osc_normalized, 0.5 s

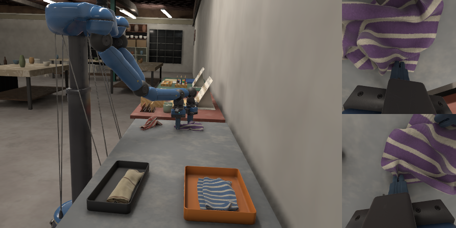R 485 179 814, 0 0 -100, 100 9 0, 3. L 571 297 814, 0 0 -100, -76 65 0, 2. Base. Camera 499 -1744 1342, -3 97 -22, 100 4 4

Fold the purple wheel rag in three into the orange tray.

[0.000, 0.000, 0.000, 0.000, 0.000, 0.000, 1.00, -0.002, 0.009, 0.050, 0.000, -0.002, 0.022, 0.77, 0.000, 0.000, 0.000]
